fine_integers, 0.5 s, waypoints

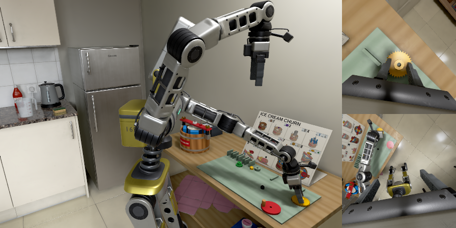R 392 -101 575, 0 0 -100, 0 -100 0, 110. L 644 38 32, 36 -9 -93, -26 -96 0, 42. Base. Camera 256 -942 712, -18 94 -30, 98 18 -2
39163,-10065,57490,-31411,19,-8,11000,64404,3772,3228,30127,-4042,5841,4152,0,0,0

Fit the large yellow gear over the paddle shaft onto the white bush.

39226,-10011,57513,-31410,24,-1,11000,64404,3772,3028,30128,-4046,5858,789,1,-6,-1
